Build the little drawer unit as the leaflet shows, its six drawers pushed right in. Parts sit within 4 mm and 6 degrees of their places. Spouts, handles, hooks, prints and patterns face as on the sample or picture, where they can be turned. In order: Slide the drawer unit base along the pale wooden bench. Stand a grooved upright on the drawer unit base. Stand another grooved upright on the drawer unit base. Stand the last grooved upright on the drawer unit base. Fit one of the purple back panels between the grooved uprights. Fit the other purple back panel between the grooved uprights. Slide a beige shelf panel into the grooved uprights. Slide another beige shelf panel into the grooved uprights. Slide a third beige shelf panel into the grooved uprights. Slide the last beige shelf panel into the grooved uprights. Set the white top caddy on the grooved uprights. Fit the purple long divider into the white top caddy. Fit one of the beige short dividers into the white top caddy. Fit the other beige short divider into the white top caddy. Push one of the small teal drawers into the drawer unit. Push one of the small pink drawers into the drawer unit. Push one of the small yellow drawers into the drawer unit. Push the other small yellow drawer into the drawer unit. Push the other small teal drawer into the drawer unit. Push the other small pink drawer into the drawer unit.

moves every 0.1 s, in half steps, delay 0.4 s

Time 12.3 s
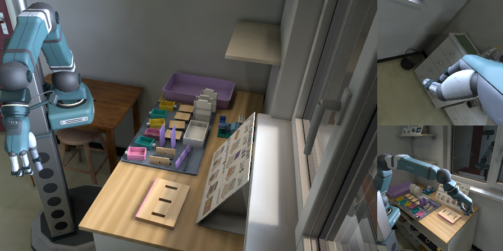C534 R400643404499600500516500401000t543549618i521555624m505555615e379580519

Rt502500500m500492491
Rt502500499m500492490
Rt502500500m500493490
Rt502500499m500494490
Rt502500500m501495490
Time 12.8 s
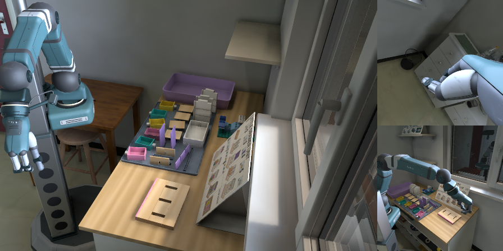C534 R400643404499600500516500401000t546549617i520548621m505540605e379580519

Rt502500499m501497491
Rt502500499m500499493
Rt502500499m500500494
R503502501m500501495
R512508508502500499500t502500500m500501496
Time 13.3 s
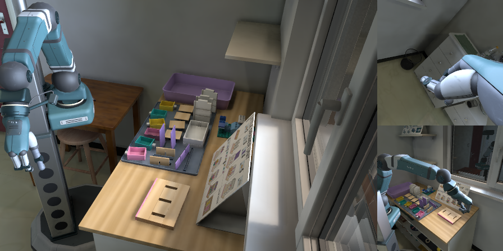C534 R400643404499600500516500401000t549549617i520548621m505529589e379580519

R524516516506500498500m500502496
R545532531512498497500m500502496
R565546542516496496500m500502496
R578554548517496495500m500502497
R582556551518496497500m500502497
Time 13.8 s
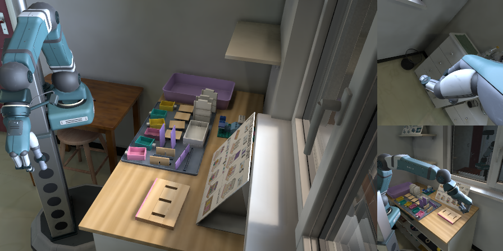C534 R401644405499600500516500401000t551549616i520548621m506529579e379580519

R583558554518496497500m500502497
R585558554519496499500m500502497
R585558554519496499500m500503497
R585558554518496501500m500503497
R585558554518496501500m500503497
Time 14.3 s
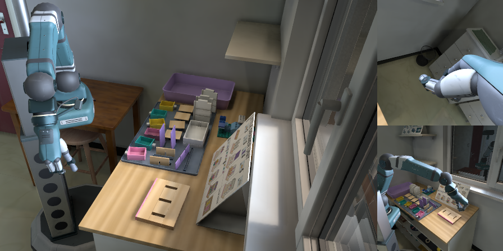C534 R417656416502599514519513403000t553549616i520548621m505532573e384580519

R586558555519496503500m500503497
R587558553519496503500m500503497
R587558553517496504500m500503497
R585558554515496505500
R583558554516496506500
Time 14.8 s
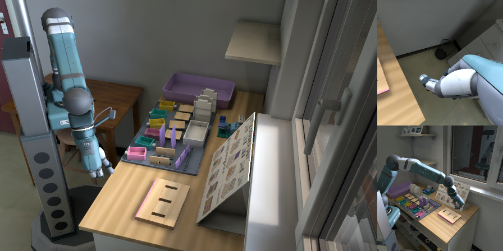C534 R439671431502595530523529407000t553549616i520548621m505537567e393584516

R582556553516496506500
R576552548514498507500
R558538536509498505500
R536524524505498502500
R516512513503500501500
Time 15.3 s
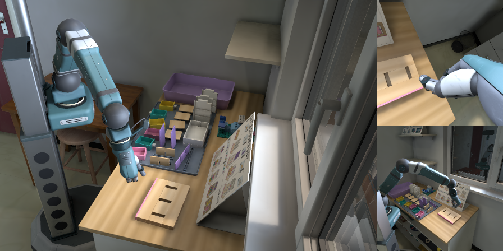C534 R461687445496589545524545414000t553549616i520548621m505540564e406592512

hold
hold
R500498500
hold
hold
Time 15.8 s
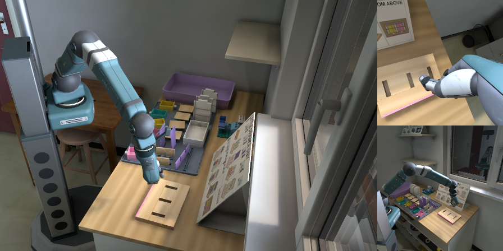C534 R474696454491585552524552418000t553549616i520548621m505541564e415599510

R509506505501492502500
R523516514501480502500
R547530526502464504500t500501499
R567540535500452506500
R578550541502442506500
R582554546502438506500
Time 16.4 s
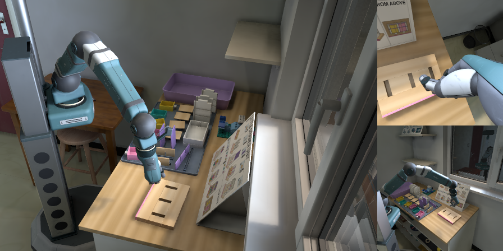C534 R475697455488585552526553419000t553549616i520548621m505541564e416599510

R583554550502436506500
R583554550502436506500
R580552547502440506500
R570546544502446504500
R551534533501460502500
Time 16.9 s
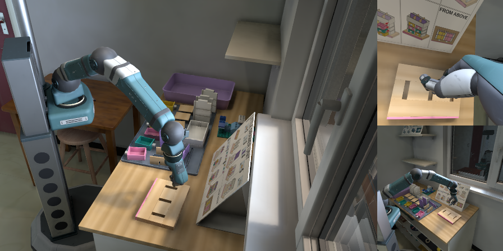C534 R493709464461583540558556442000t553550615i520548621m505541564e429613510

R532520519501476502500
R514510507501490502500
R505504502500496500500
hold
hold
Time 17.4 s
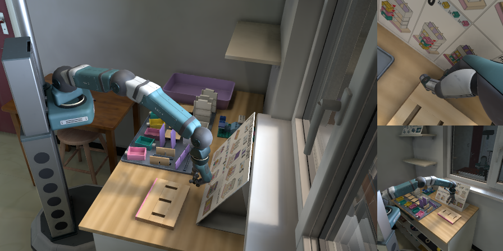C534 R510720474443580518576560475000t553550615i520548621m505541564e443635513

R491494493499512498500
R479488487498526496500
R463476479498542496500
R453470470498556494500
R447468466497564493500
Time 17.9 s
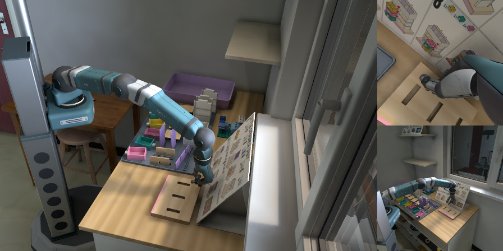C534 R511721475442580517577560478000t553550615i520548621m505541564e445639514

R443466467497566493500
R443466467499566492500
R447470470499562492500
R458476476500550494500
R472484484500532496500
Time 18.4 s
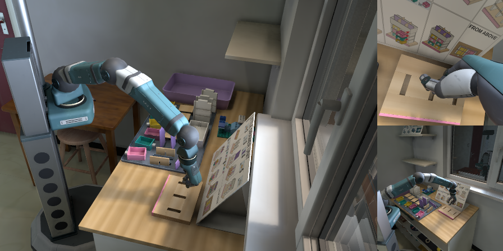C534 R500714469460583538561556443000t553550615i520548621m505541564e437623511

R485492491499516498500
hold
hold
hold
R509504507500492500500
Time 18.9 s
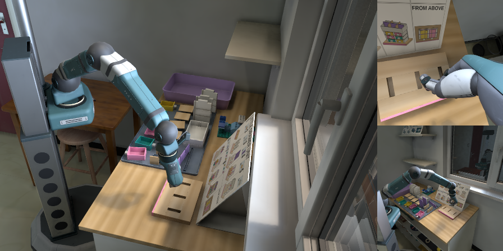C534 R491708463485585550534552422000t553550615i520548621m505541564e427609511

R522508512499482503500
R542514524499468503500
R559518532496454502500
R571522540496446502500
R577524544497442503500
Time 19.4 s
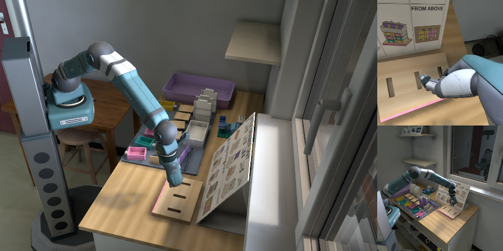C534 R491708464483585550536552422000t553550615i520548621m505541564e426608511

R577526544497440503500
R575528545496442502500
R570524544496446502500
R566522540496450502500
R548516528498462501500
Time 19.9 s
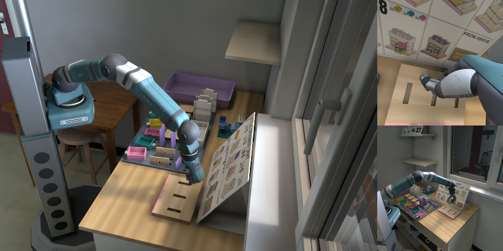C534 R507714472461585535565552445000t553550615i520548621m505541564e437620513

R528510516498478501500
R512504508499490498500
R504502505m500499501
R501500502500500500500
R500500500
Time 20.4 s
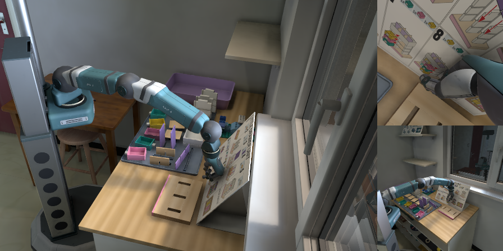C534 R523719481449585512582552476000t553550615i520548621m505541564e447640518

R497500499
R486498502m500501500
R474498504
R458500509494500492500
R446506510491500482500
R435510510485498474500
